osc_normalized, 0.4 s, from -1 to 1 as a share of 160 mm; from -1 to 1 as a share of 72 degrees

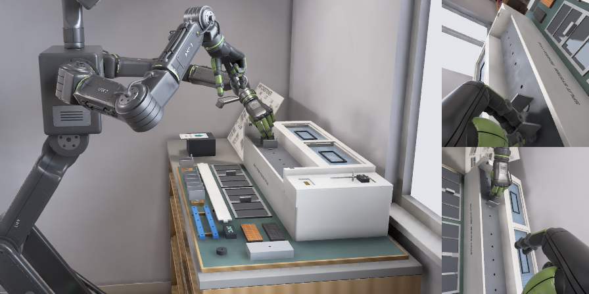R 462 -268 396, 22 -12 -97, 59 81 3, 96, tips 15 -12 123, 23 106 124, 6 106 125, -10 40 66, -22 39 59. L 657 88 162, 42 -11 -90, -5 99 -15, 0, tips 14 -42 124, 22 -53 125, 6 -54 125, -10 -43 56, -22 -42 51. Base. Camera 196 -1763 639, 15 95 -26, 99 -16 1

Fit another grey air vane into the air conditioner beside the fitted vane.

[0.000, 0.000, 0.000, 0.000, 0.000, 0.000, -1.00, 0.000, 0.000, 0.000, 0.000, 0.000, 0.000, 0.000, 0.000, 0.000, 0.000, 0.000, 0.000, 0.000, 0.000, 0.000, -0.004, -0.005, -0.012, 0.000, 0.000, 0.000, 0.73, -0.009, 0.149, 0.022, 0.016, -0.096, 0.009, 0.000, -0.099, 0.014, 0.001, 0.008, 0.013, -0.002, 0.013, 0.026, 0.000, 0.000, 0.000]
